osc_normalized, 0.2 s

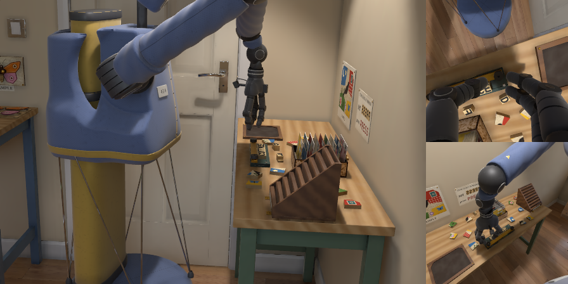R 476 65 921, 0 1 -100, 18 98 1, 34, tips 0 -29 176, 15 27 177, -15 28 178. Base. Camera 824 -1874 1414, -24 93 -28, 97 26 3

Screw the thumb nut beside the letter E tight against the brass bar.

[-0.070, -0.016, 0.201, 0.000, 0.000, 0.000, 0.46, 0.000, -0.007, 0.004, 0.000, 0.000, 0.000, 0.000, 0.000, 0.000, 0.000, 0.000, 0.000]
